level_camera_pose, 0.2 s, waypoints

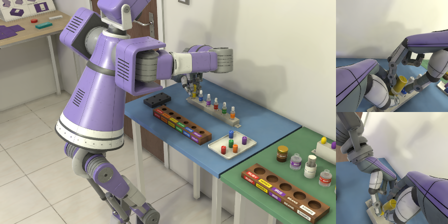R 92 961 1855, 1 100 -1, 42 0 91, 20, tips 15 30 124, 24 64 125, 6 65 126, -10 43 56. L 91 998 1861, 25 53 -81, -96 1 -29, 14, tips 15 -33 125, 23 -61 126, 7 -63 125, -10 -43 56. Base. Camera 1868, -2 51 86, 100 3 0
R523740714501600499542500591020t500500500i500500500m500500500r500500500 L523750715525553419404501471014t500500500i500500500m500500500r500500500 B500500500

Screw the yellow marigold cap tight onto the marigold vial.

R523740714500600500504500600020i500499500 L523750715525553419404501471001t502486496i500506497m500505498
